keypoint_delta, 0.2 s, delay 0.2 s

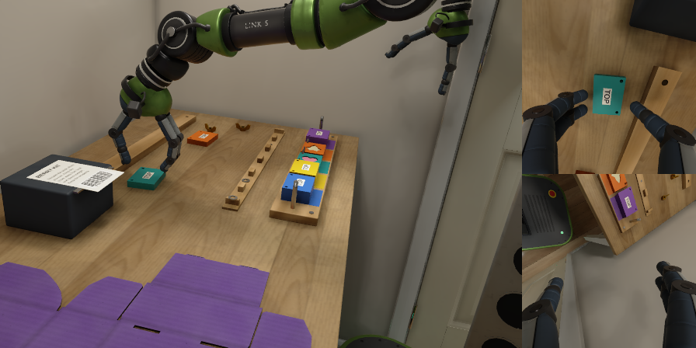R 381 166 1090, -33 91 24, -74 -41 54, 126, tips 0 -75 146, 12 74 147, -12 74 147. L -183 327 798, 0 100 0, -99 0 12, 59, tips 0 39 146, 12 -37 147, -12 -38 147. Base. Camera 373, 4 39 92, 100 -9 0

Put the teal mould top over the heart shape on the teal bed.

R500500500i500500500m500500500 L500502500495500501504501500t500500500i500499500m500499500 B500500500
